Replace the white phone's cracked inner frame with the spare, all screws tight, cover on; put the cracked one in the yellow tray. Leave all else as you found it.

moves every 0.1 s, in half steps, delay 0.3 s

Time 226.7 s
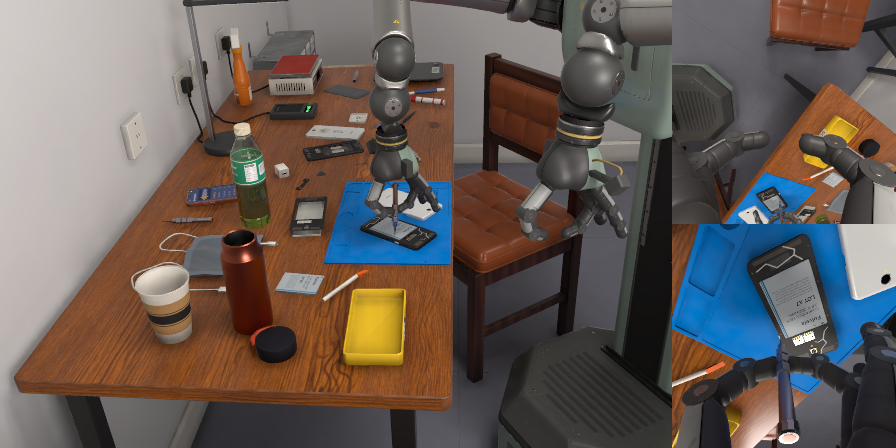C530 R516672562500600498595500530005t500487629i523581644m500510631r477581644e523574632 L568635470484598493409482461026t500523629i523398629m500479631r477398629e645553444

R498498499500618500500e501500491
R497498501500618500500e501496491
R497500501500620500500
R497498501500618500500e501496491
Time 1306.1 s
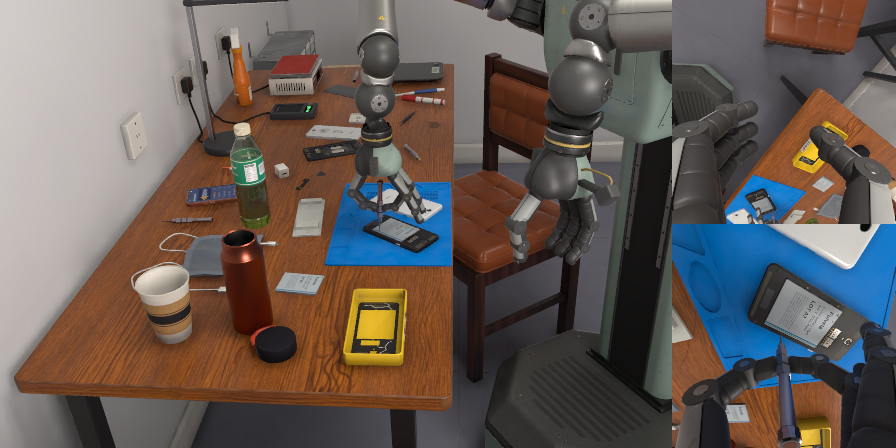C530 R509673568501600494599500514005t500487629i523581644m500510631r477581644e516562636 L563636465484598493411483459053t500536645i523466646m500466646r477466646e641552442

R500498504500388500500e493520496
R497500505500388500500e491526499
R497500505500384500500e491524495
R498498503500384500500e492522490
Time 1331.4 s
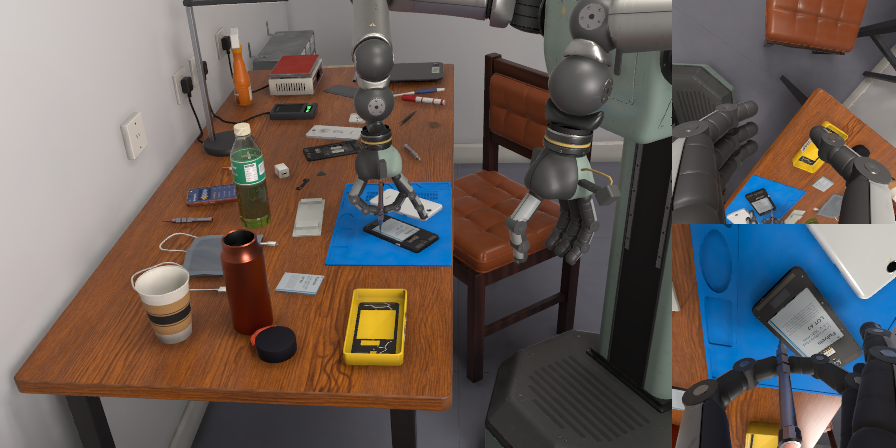C530 R509674568500600493599501512005t500487629i523581644m500510631r477581644e513579642 L563636465484598493411483459053t500536645i523466646m500466646r477466646e641552442

R499486497
hold
R502494501
hold
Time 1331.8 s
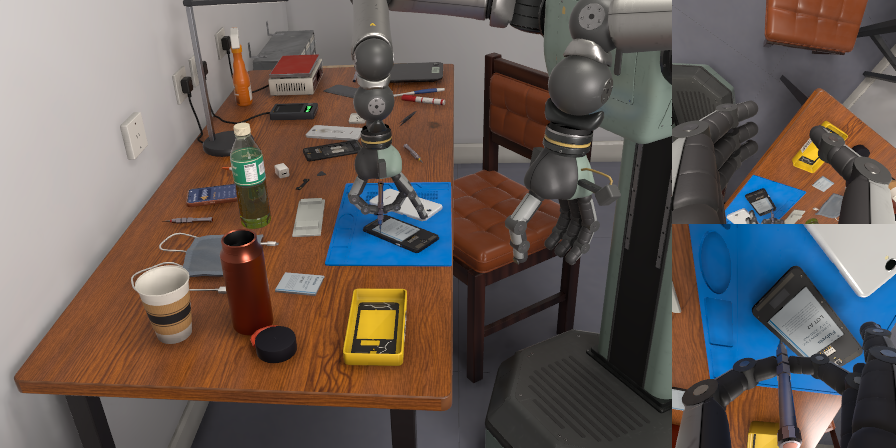C530 R509673568500600493599500512005t500487629i523581644m500510631r477581644e513579642 L563636465484598493411483459053t500536645i523466646m500466646r477466646e641552442

hold
Li500499500
Lt500506502i500489502m500494502r500489502
Lt500519503i500468501m500481503r500468501
R502498501 Lt500528502i500453495m500469501r500453495
Lt500531499i500445481m500468498r500452487
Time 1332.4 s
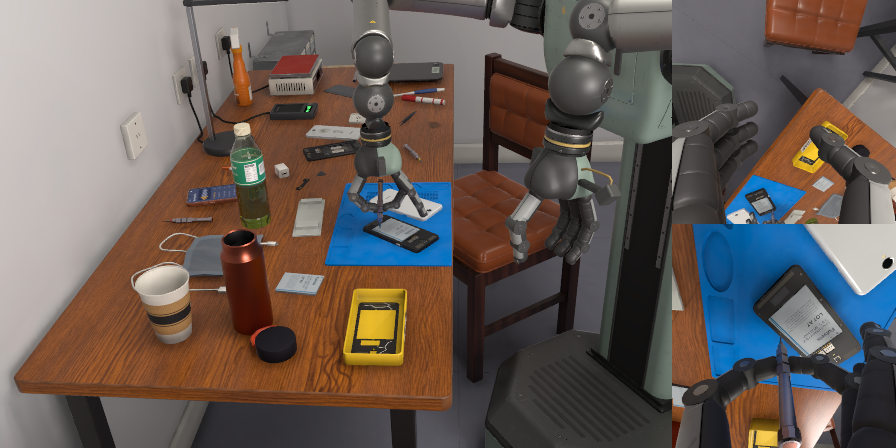C530 R509673568500600493599500512005t500487629i523581644m500510631r477581644e513578642 L563635465484598493411483459055t500537646i523463647m500464647r477463647e641552442

Li500462482m500478497r500463483
Lt500516497i500482489r500480488
Li500493494r500489491
Li500497497
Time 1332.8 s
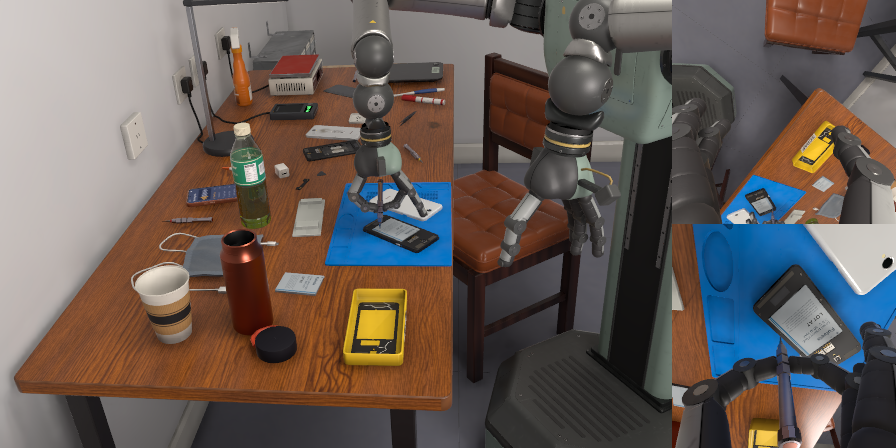C530 R509672568500600493599500512005t500487629i523581644m500510631r477581644e513578642 L563636465484598493411483459120t500567647i523405635m500430648r477408638e641552442

R503494499500498500500 L499496506502500501500t500500499m500501500
R510470487494486506500e504478498 L487488530514502504500t500495500m500505500
R520442475488472512500 L477482554526502506500t500492500m500508500
R525430470486464512500 L473478565533502508500t500490499m500510499
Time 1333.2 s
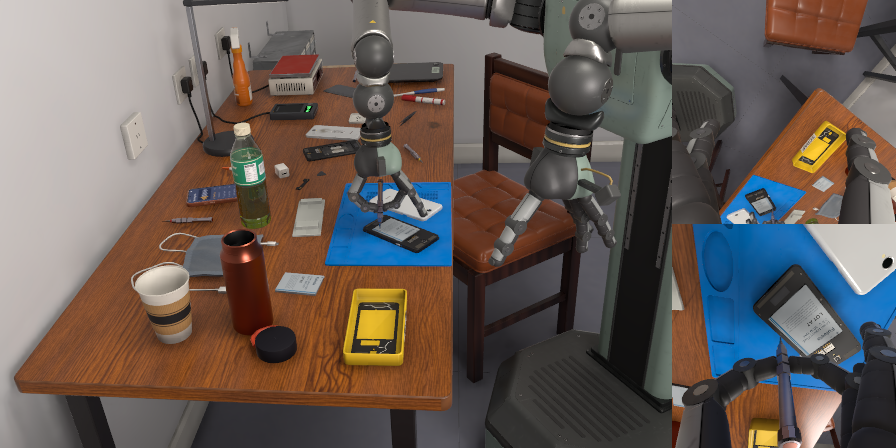C530 R509672568500600493599500513005t500487629i523581644m500510631r477581644e513578642 L562635465484598493411483458126t500575646i523398630m500427647r477401632e641552442

R525430470484462511500 L472476567534504509500t500490499m500510499
R525432470485464510500 L469476568536504510500t500492499m500510499
R523432469483464509500 L469476568536504510500t500493500m500510500e500516493
R525444466480458509500 L470478566534502509500t500494500m500511500
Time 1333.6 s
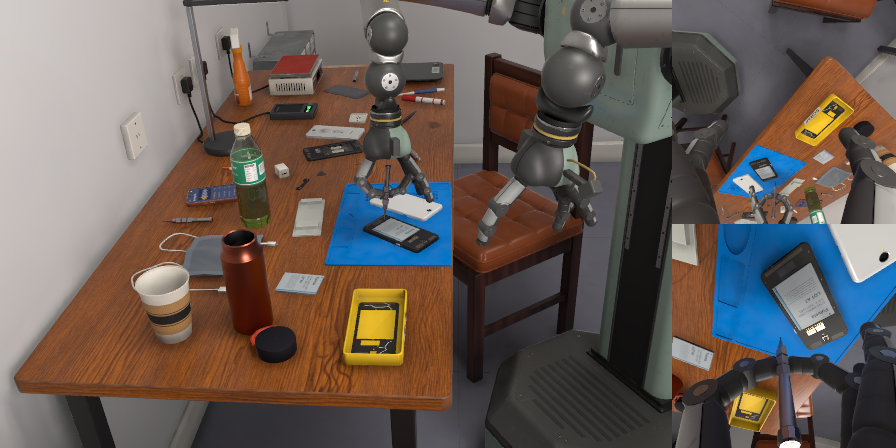C530 R513659561494598483593511536005t500487629i523581644m500510631r477581644e515571645 L557631478479597515411488457108t500564645i523398629m500439647r477401632e641555440

R529456463476454509500 L469478568534502509500t500494500m500511501
R529462459475452506500 L469478568536504510500t500493500m500511496
R527462458475452506500 L469478568536504510500t500492499m500511491
R527462458475454504500e504506521 L469478568534504509500t500491500m500511487
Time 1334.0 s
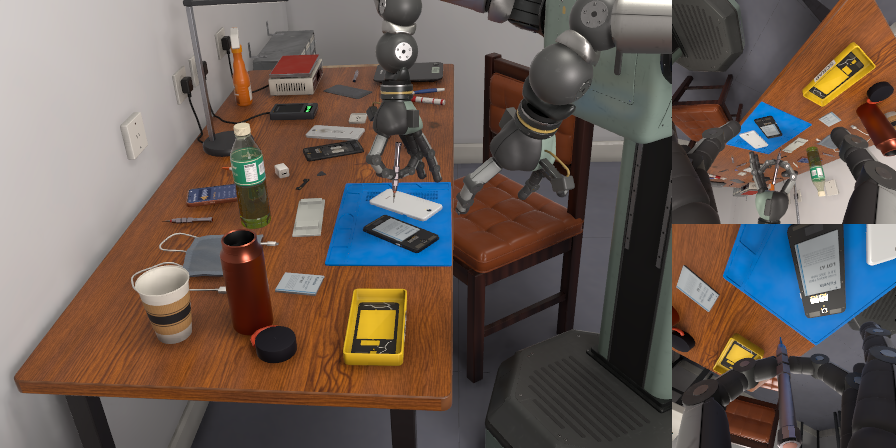C530 R519646552496594465573527562005t500487629i523581644m500510631r477581644e517568649 L549626495474586543410494456085t500556645i523397629m500453647r477401632e640559439

R529468459474454501500e502510520 L473482565533502508500t500491498m500510488
R529486459472450497500 L478500552522502506500t500491494m500510492
R529506455470446496500 L485520537t500491491m500510496
R528518454471446494500 L486532531502500501500t500491488m500510499
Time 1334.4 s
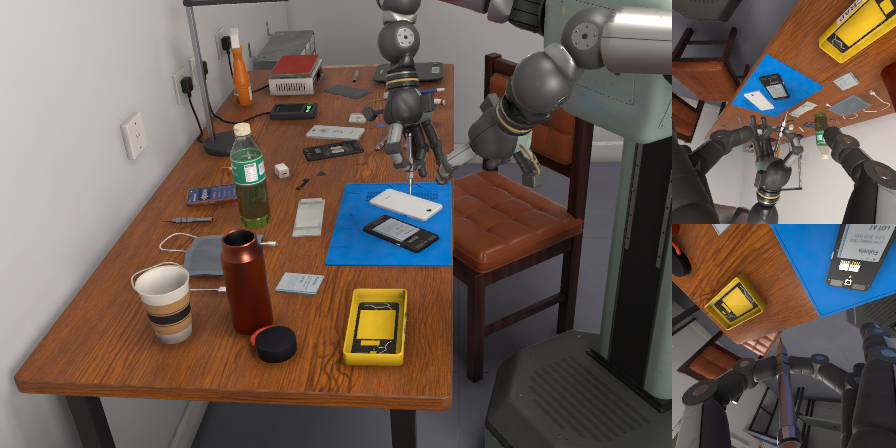C530 R525639543506587451551540577005t500487629i523581644m500510631r477581644e518569653 L543622508471574561409499457064t500548645i523397629m500467634r477401632e637565437

R528518456474448494500 L487534530t500491488m500505500e469500505
R518510473482468494500 L489530531t500491492m500504500
L490528529t500492496
R503498502 L496516519t500493499m500501500
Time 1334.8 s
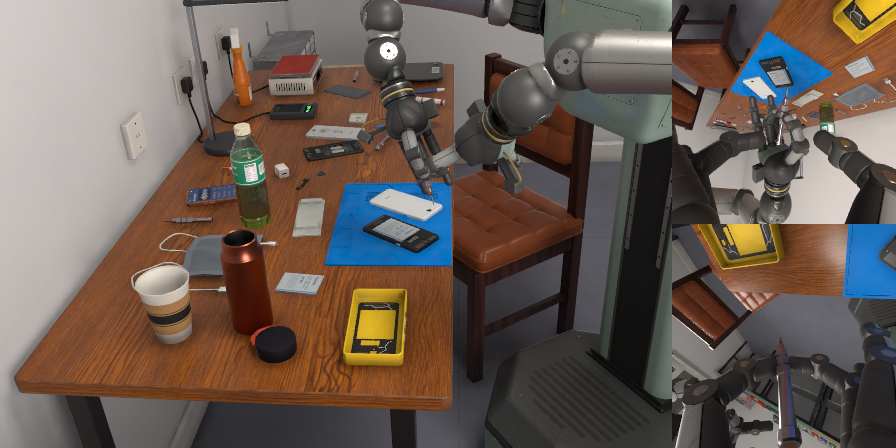C530 R531641533532575442520555581005t500487629i523581644m500510631r477581644e515578651 L539627515470571564409500458040t500535633i523397629m500477631r477401632e631567437

L500504507t500494500
Lm500501500
Lt500494499i500503503m500508497r500498498
Lt500498500i500499500m500500501r500496497
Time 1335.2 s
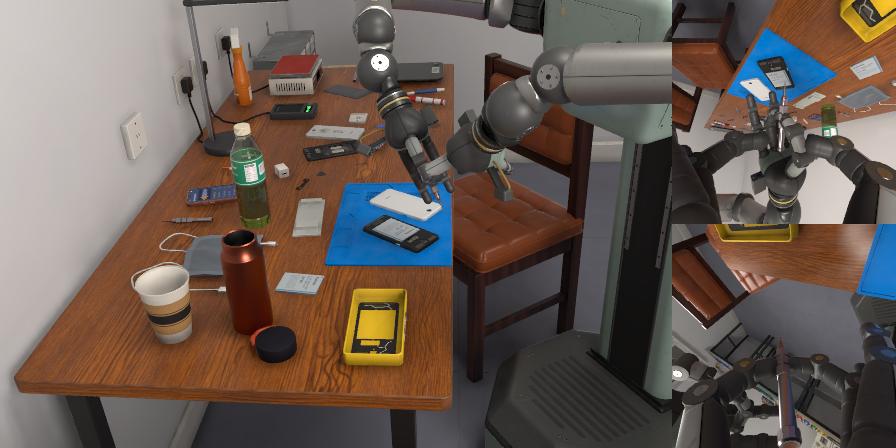C530 R532642532535573441517557580005t500487629i523581644m500510631r477581644e515579650 L537631519470571564409500458030t500527628i523397629m500479630r477401632e627567438

Lt500498500i500501501m500503499
L499506509t500499501i500499499m500497501
R502498501 L497520521
L494530529503500499500m500498501
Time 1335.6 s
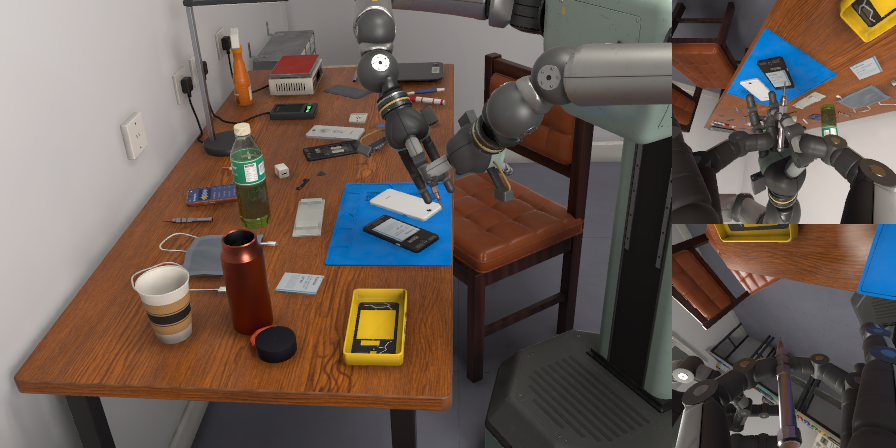C530 R532642532535573441517557580005t500487629i523581644m500510631r477581644e515579650 L537632519470571564409500458024t500523628i523398630m500482630r477399631e627567438

L491534532503498499500t500499500
L491528527
L497520521
L498512515
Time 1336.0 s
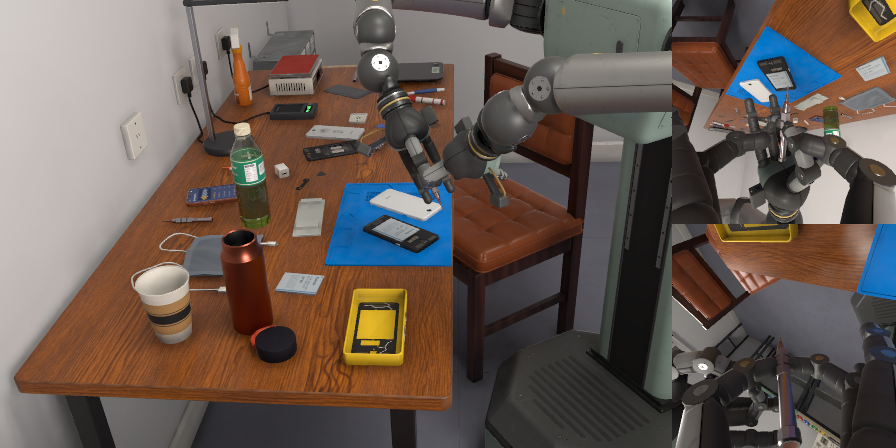C530 R532642532535573441517557580005t500487629i523581644m500510631r477581644e515579650 L536638524470570565410501457024t500522629i523399631m500480630r477398629e622570439

L497510512
L497508510
hold
hold
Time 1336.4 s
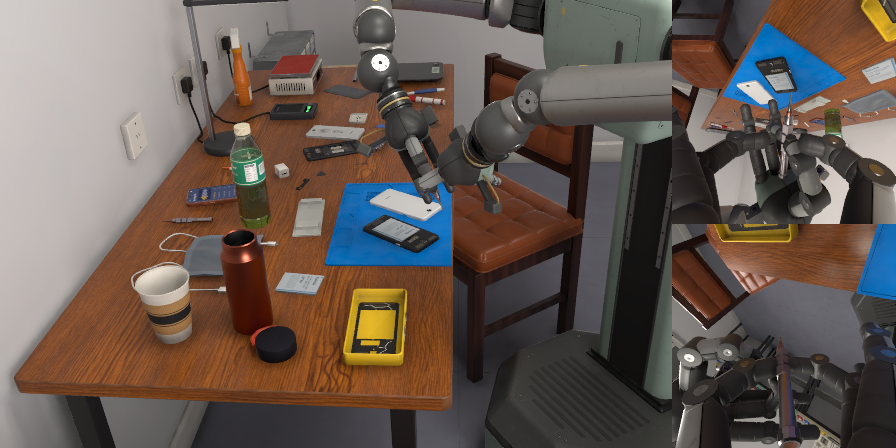C530 R532642532535573441517557580005t500487629i523581644m500510631r477581644e515579650 L534642528470570565410501457024t500522629i523399631m500480631r477398629e618571440

hold
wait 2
L498502503t500499499m500502499
L497506505t500495498i500501500m500508497r500503502
L498508508t500499499i500498498m500502499r500500499
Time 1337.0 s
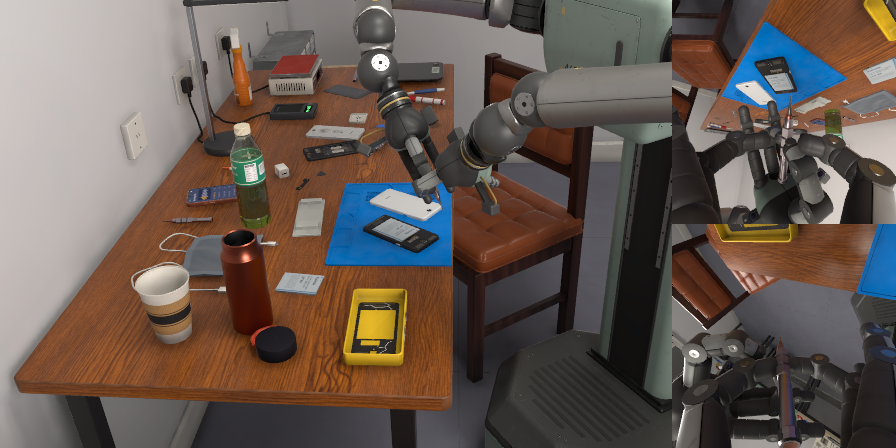C530 R532642532535573441517557580005t500487629i523581644m500510631r477581644e515579650 L534642529470570565410501457024t500522629i523399631m500480631r477398629e618571440

L498506508t500495498i500500499m500507497r500503502
L496506507t500500501i500496496m500497502r500498498
L496506507m500497502r500499499
Li500496496
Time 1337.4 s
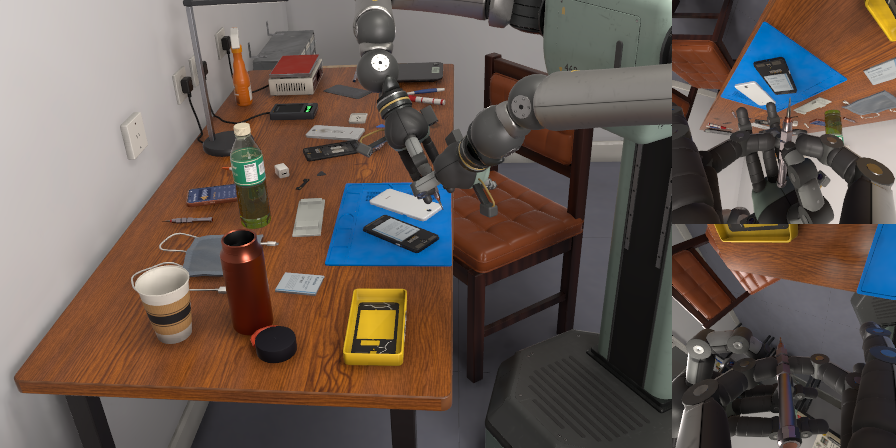C530 R532642532535573441517557580005t500487629i523581644m500510631r477581644e515579650 L533644530470570565410501457017t500520628i523401632m500484629r477399630e616572441

Lr500499500
hold
Li500493494
Lt500498500i500495496m500502500
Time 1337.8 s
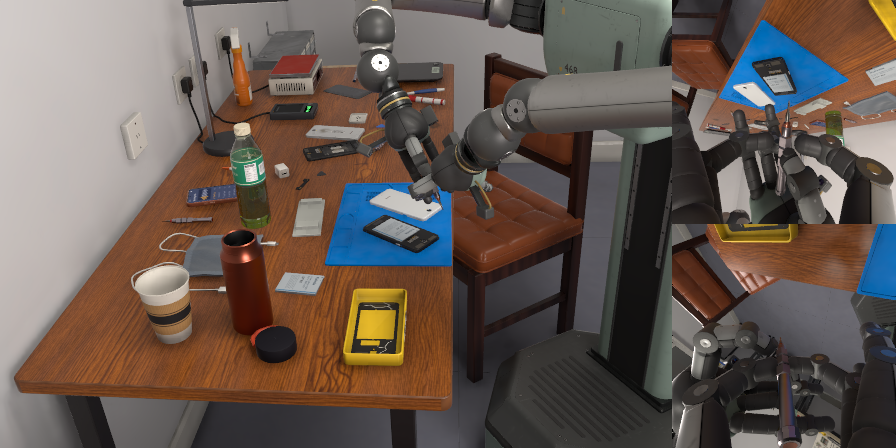C530 R532642532535573441517557580005t500487629i523581644m500510631r477581644e515579650 L533645531470570565410501457019t500519629i523402633m500482630r477398629e615573441

Lt500495500m500505500
hold
Lt500496500m500505500
Lt500497500m500505500r500500499
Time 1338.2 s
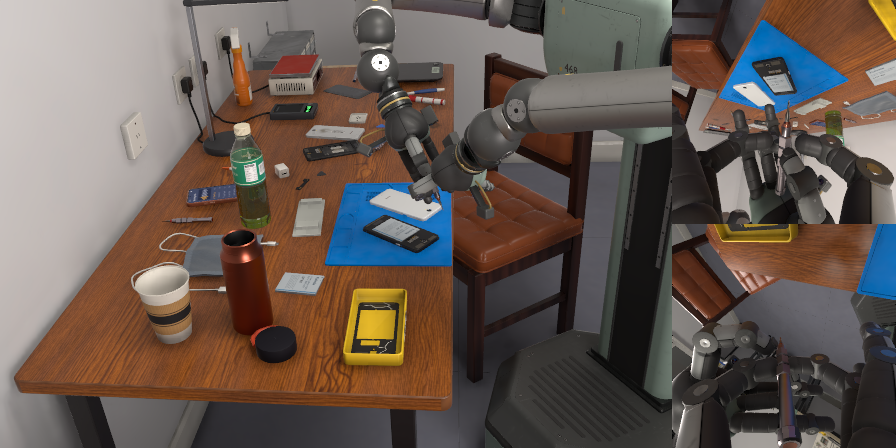C530 R532642532535573441517557580005t500487629i523581644m500510631r477581644e515579650 L533645531470570565410501457018t500519629i523398630m500483631r477398629e615573441

Lt500497500m500505500
Lt500502500m500502500
Lt500498498i500501501m500505497r500498499
Lt500495496i500504503m500509494r500501500
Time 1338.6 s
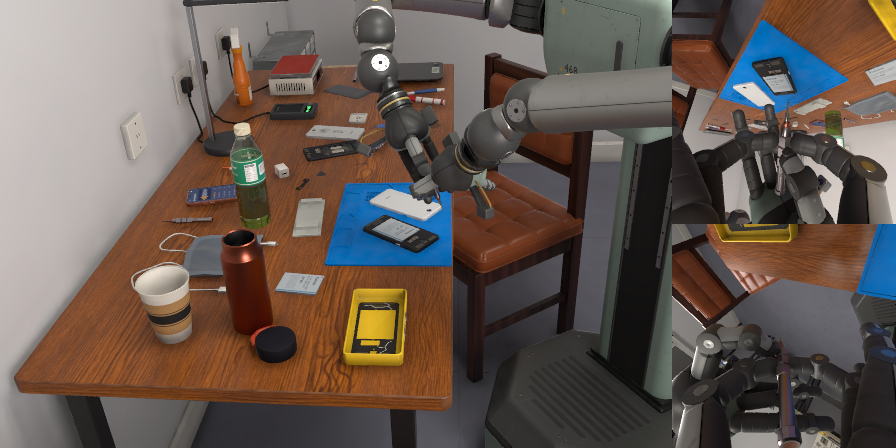C530 R532642532535573441517557580005t500487629i523581644m500510631r477581644e515579650 L533645531470570565410501457008t500514629i523398629m500489631r477399631e615573441

Lt500491495i500507506m500513492r500504503
Li500506505r500506505
Li500506505m500513493r500506505
Lt500492496i500506505r500507505
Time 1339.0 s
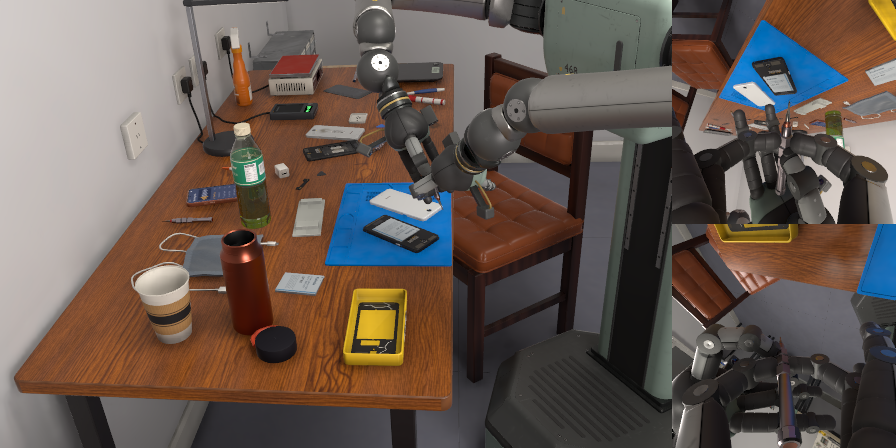C530 R532642532535573441517557580005t500487629i523581644m500510631r477581644e515579650 L533645531470570565410501457006t500514628i523400632m500491630r477402633e615573441

Li500506504r500506504
Lm500513492r500505503
Li500504502r500505503
Li500505503r500505503
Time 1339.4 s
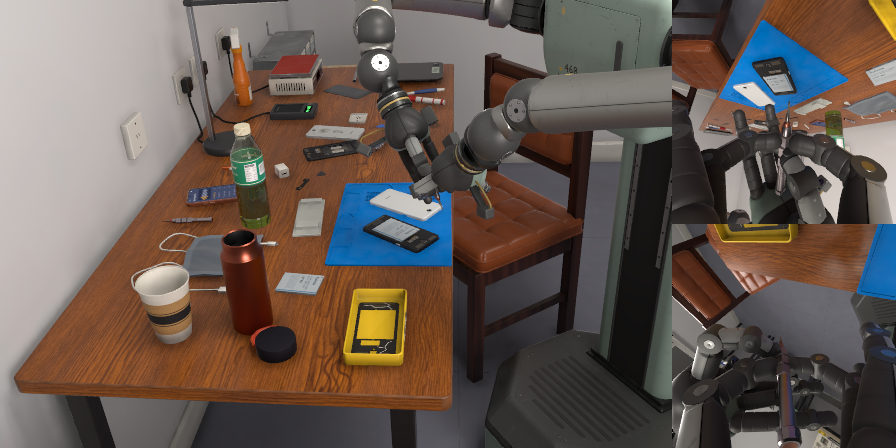C530 R532642532535573441517557580005t500487629i523581644m500510631r477581644e515579650 L533645531470570565410501457005t500514628i523407638m500490630r477409638e615573441

Rt500517488m500472478 Li500506503r500505503
Rt500506497m500489494 Li500506503
Rt500499500m500499500
Rm500501500 Li500505502
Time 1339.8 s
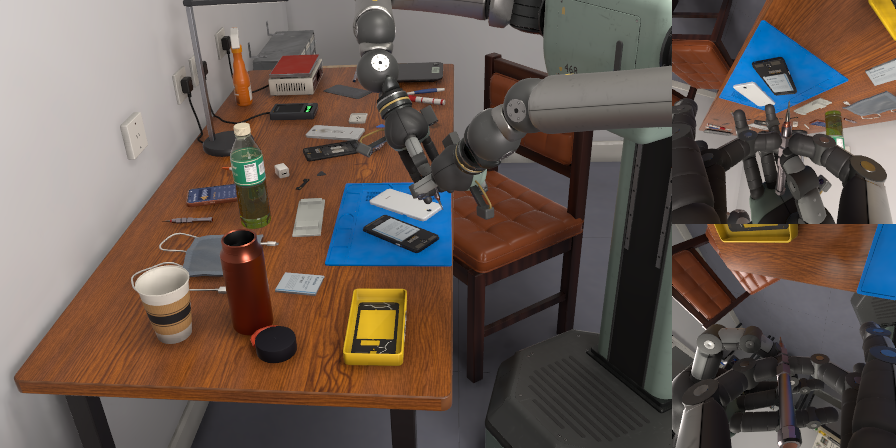C530 R532642532535573441517557580005t500487629i523581644m500510631r477581644e515579650 L533645531470570565410501457005t500513628i523413641m500490630r477415642e615573441

Rt500499500
Rt500499500
Rt500497500m500502500
Rt500493499i500507496m500507499r500507496
Rt500489500i500512493m500512499r500512493
Rt500487500i500513492m500510499r500516489
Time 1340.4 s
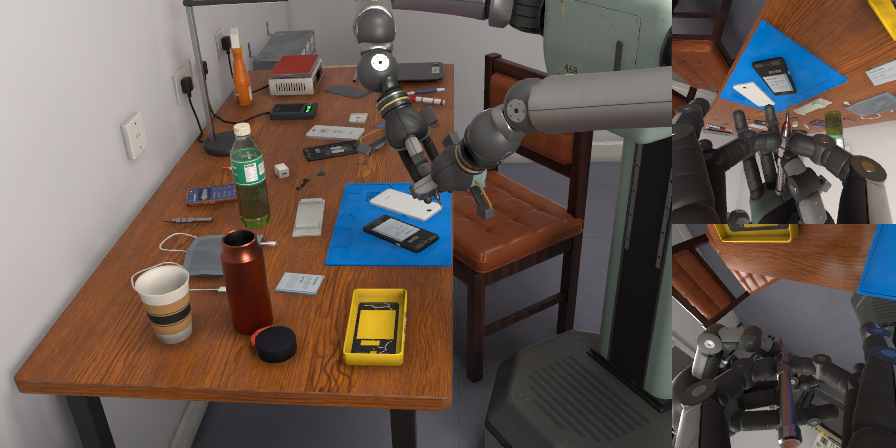C530 R532642532535573441517557580010t500485629i523581644m500512631r477581644e515579650 L533645531470570565410501457005t500513628i523421644m500490630r477417643e615573441

Rt500489500i500511493m500505500r500513490
Rt500493500i500507495
Rt500501500i500504496r500507494 Lt500494497i500502501m500510494r500501500
Rt500505500i500504497 Lt500497498m500506496
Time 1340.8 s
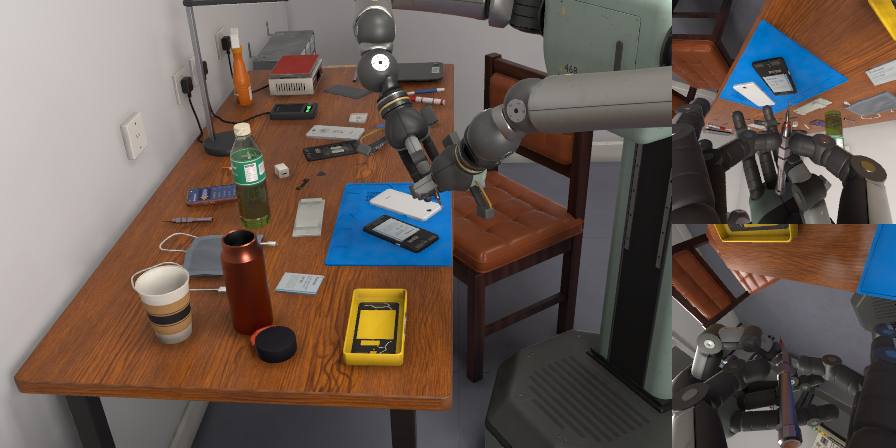C530 R532642532535573441517557580031t500473629i523594636m500522630r477594636e515579650 L533645531470570565410501457005t500513628i523421644m500490630r477417643e615573441

Rt500505501i500506495 Lr500501500
Rr500506495 Lr500503501
Rr500503498 Lm500506497
Rt500501500r500504496 Lt500496498r500503501
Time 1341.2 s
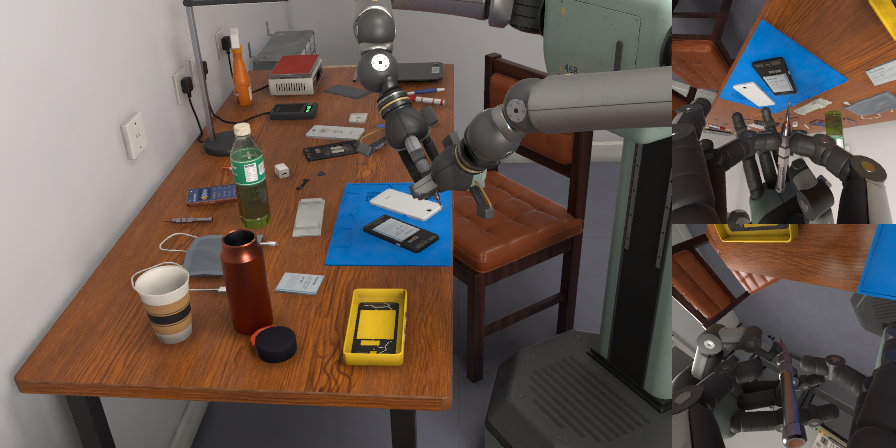C530 R532642532535573441517557580031t500474628i523599633m500522630r477597634e515579650 L533645531470570565410501457005t500514629i523423645m500491630r477418644e615573441

R499492506
R496484514
R495482516
R494480518
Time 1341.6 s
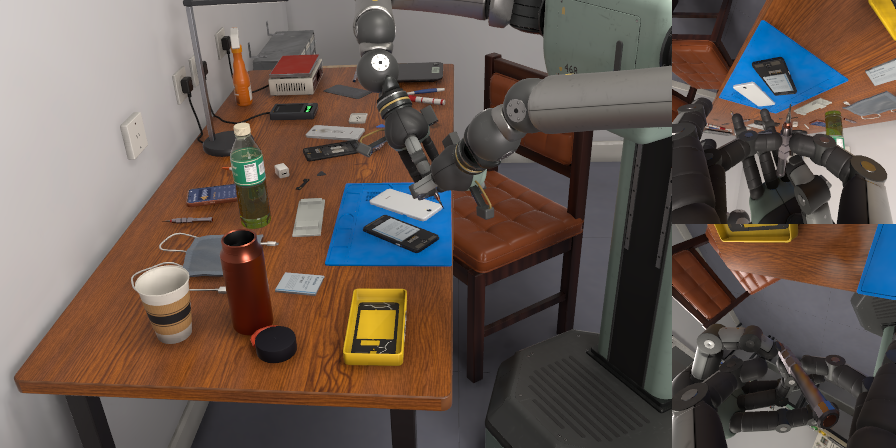C530 R532642532535573441517557580029t500476629i523602630m500522630r477601631e515579650 L533645531470570565410501457005t500514629i523423645m500491630r477422645e615573441

R490470524
R484460535
R484458539
R483456541
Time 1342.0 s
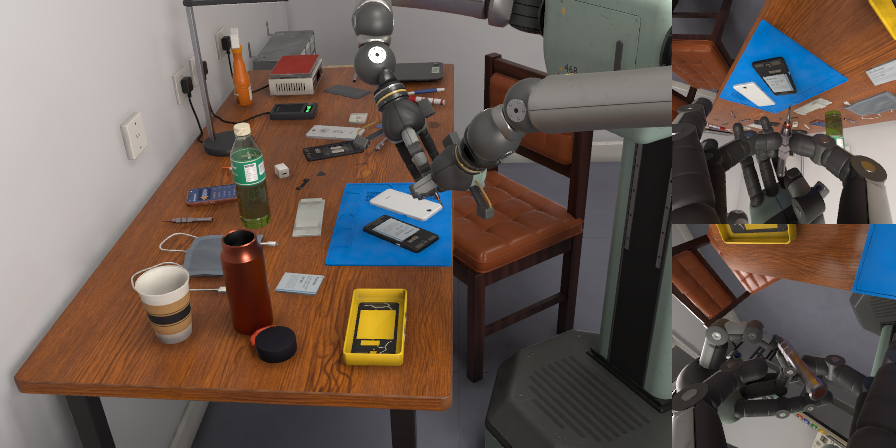C530 R530637535535573441517557580029t500476629i523602630m500522630r477602629e516577655 L533645531470570565410501457005t500514629i523423645m500491630r477422645e615573441

R484454539
R486458536e515480525
R492474521
hold
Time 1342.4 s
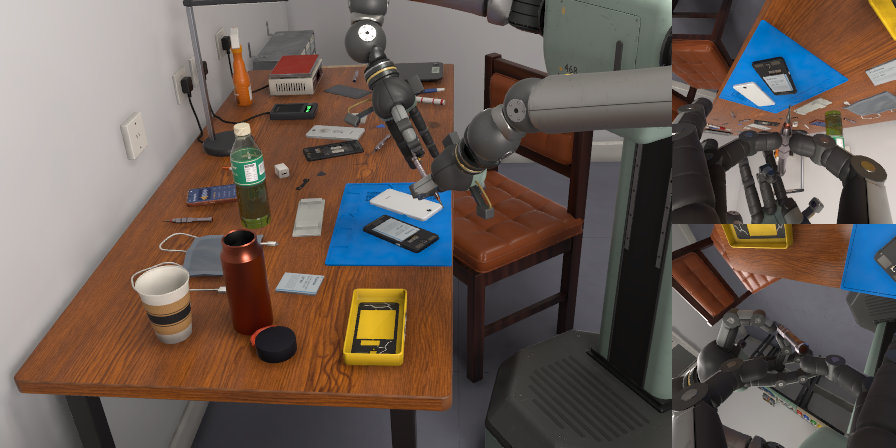C530 R526628544535573441517557580029t500476629i523602630m500522631r477602629e520574663 L533645531470570565410501457005t500514629i523423645m500491630r477422645e615573441

R502500501
hold
Lt500495498i500498499m500508496r500499500
Lt500492495i500496498m500513492r500497499
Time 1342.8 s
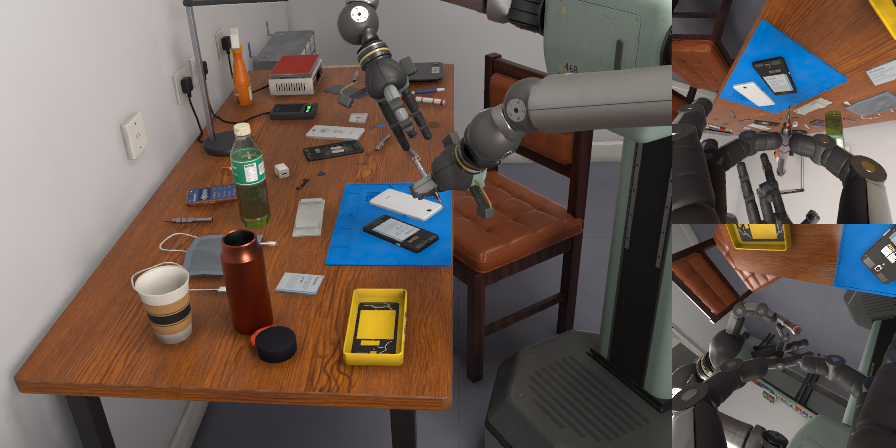C530 R524624548535573441517557580029t500476629i523602630m500522631r477603629e522572665 L533645531470570565410501457005t500514629i523423645m500491630r477422645e615573441

Lt500489493i500497499m500516489r500498499
Li500499500r500501500
Lt500488493i500501501m500517489
Li500502501
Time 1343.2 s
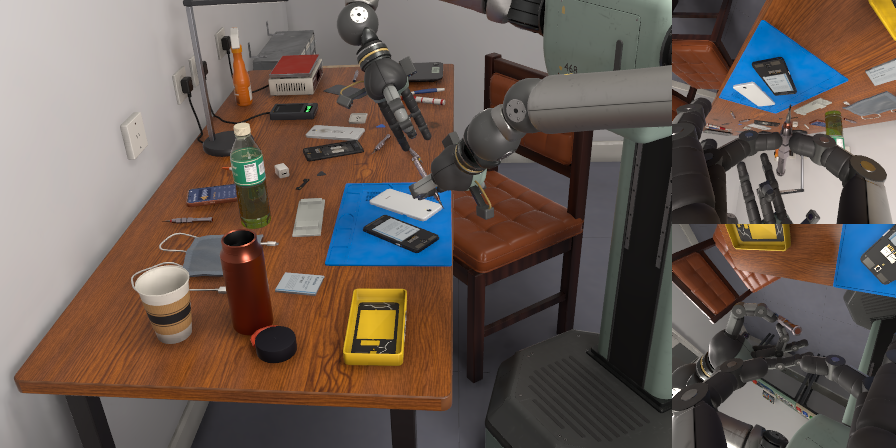C530 R524624548535573441517557580029t500476629i523602630m500522631r477603629e522573665 L533645531470570565410501457005t500514629i523421644m500491630r477420644e615572441

hold
Li500493496m500518488r500494497
Li500481488r500483490
Lr500482489
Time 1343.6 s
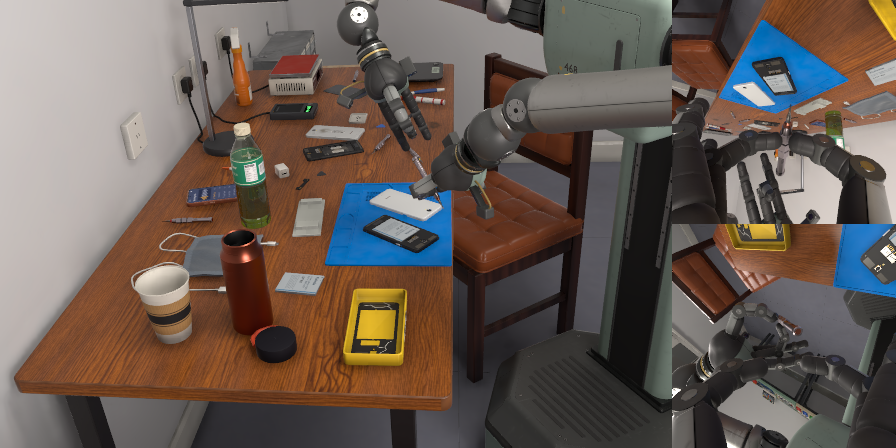C530 R524624548535573441517557580029t500476629i523602630m500522631r477603629e522573665 L533645531470570565410501457005t500513629i523421645m500491631r477422645e615572441

Lr500486491
hold
hold
Li500499499
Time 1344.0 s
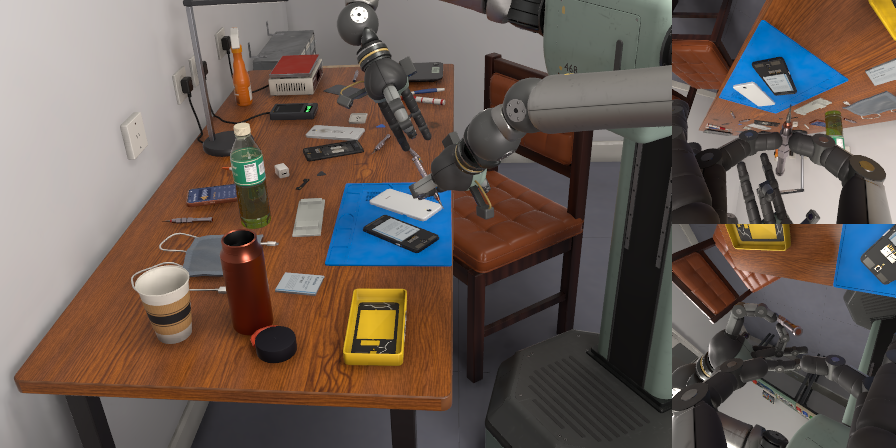C530 R524624548535573441517557580029t500476629i523602630m500522631r477603629e522573665 L533645531470570565410501457005t500513630i523404634m500491630r477404635e615572441

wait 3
R489504531510520506500 L498504496498482496500
R475512562521540512500 L494508494495462492500
R471512576524548514500 L494508494495454492500e495492504
R470512575525548513500 L492510493495454492500e488486509
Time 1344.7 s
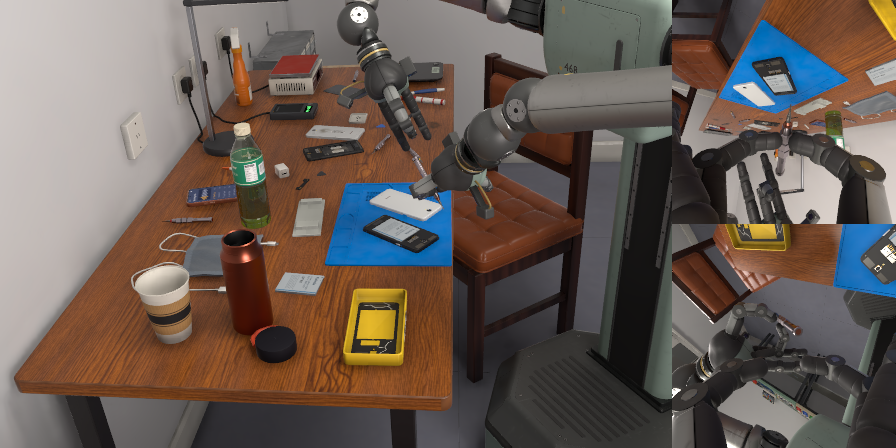C530 R524624548534573441519556581029t500476629i523602630m500522631r477602629e523572667 L532645530469570564410501455005t500513630i523402633m500491630r477402633e615573441

R467514571527548509500 L491510492495454492500
R465516570528550507500 L489512491496454491500
R467516571527548505500e508480502 L489510491497454489500
R468514569528548503500e503474495 L491510492497454489500
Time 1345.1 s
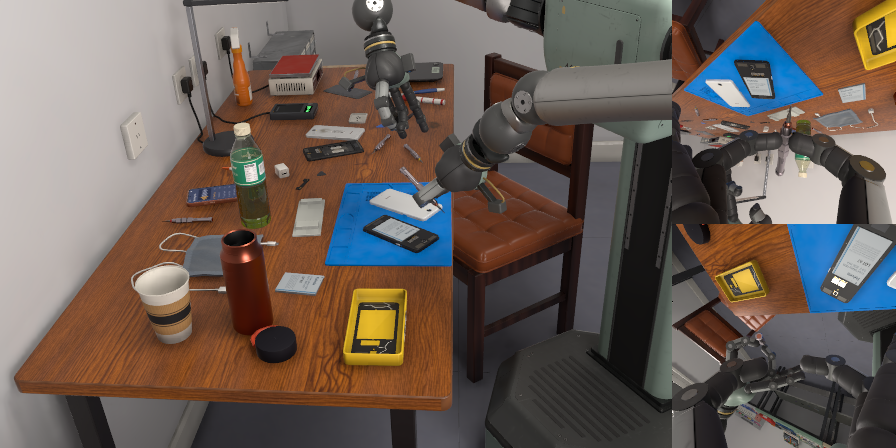C530 R516628567504587450546543578029t500476629i523602630m500522631r477603629e528571675 L530648528453576546434504425005t500513630i523402633m500491630r477402633e613570443

R467514571530548501500e503464488 L491510492499454490500
R468516569528548500500e506452482 L491510492499456490500
R466514568529548498500e507442476 L491510492501454491500
R468514565528546496500e506442471 L491510492501454491500
